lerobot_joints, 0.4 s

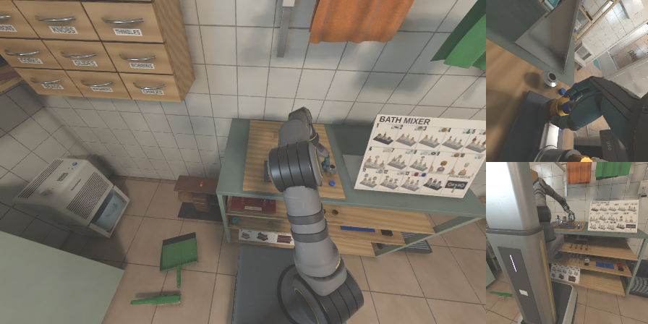R joints -34 41 -45 86 -7 75 110, 490 -80 850, 0 0 -100, -39 -92 0, 34, tips 14 15 104, 18 60 105, 3 62 105. Torso joints 438. Base. Camera 16 167 1405, 63 6 -77, 9 -100 0
{"j1.pos": -34.3, "j2.pos": 41.3, "j3.pos": -45.0, "j4.pos": 85.8, "j5.pos": -7.5, "j6.pos": 74.5, "j7.pos": 110.0, "grip.pos": 42, "thumb_x.pos": 14.2, "thumb_y.pos": 14.7, "thumb_z.pos": 104.3, "index_x.pos": 18.2, "index_y.pos": 60.3, "index_z.pos": 105.1, "middle_x.pos": 3.4, "middle_y.pos": 61.6, "middle_z.pos": 105.2, "t1.pos": 438.3, "forward.pos": 0.0, "left.pos": 0.0, "turn_left.pos": 0.0}

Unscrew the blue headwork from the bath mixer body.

{"j1.pos": -40.6, "j2.pos": 19.6, "j3.pos": -45.0, "j4.pos": 113.5, "j5.pos": -30.0, "j6.pos": 35.3, "j7.pos": 79.7, "grip.pos": 23, "thumb_x.pos": 15.0, "thumb_y.pos": 40.9, "thumb_z.pos": 96.5, "index_x.pos": 17.3, "index_y.pos": 44.1, "index_z.pos": 100.4, "middle_x.pos": 3.9, "middle_y.pos": 52.2, "middle_z.pos": 102.3, "t1.pos": 438.4, "forward.pos": 0.0, "left.pos": 0.0, "turn_left.pos": 0.0}
